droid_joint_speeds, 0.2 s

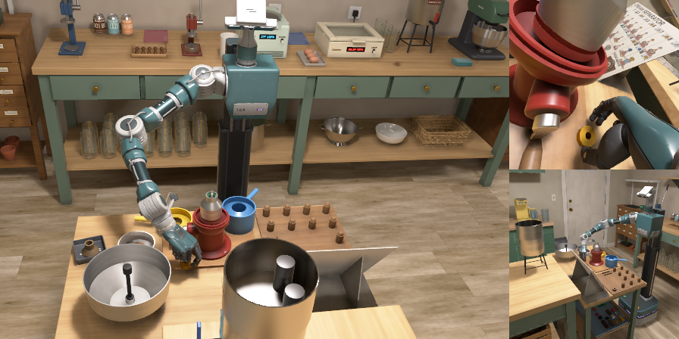R joints 61 53 -77 70 109 -50 -59, 598 -261 41, 1 0 -100, 50 87 0, 44, tips 15 18 124, 23 78 125, 6 77 124, -10 40 65, -21 39 59. Torso joints 693. Base. Camera 1783 -324 1209, -81 18 -56, 17 98 8

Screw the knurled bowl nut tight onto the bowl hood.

[-0.08, -0.06, 0.02, -0.10, 0.02, 0.04, -0.09, 0.58, 0.003, 0.015, -0.002, 0.000, -0.017, -0.005, -0.004, -0.013, 0.002, 0.000, 0.004, 0.003, -0.002, 0.000, 0.006, 0.000, 0.000, 0.000, 0.00]
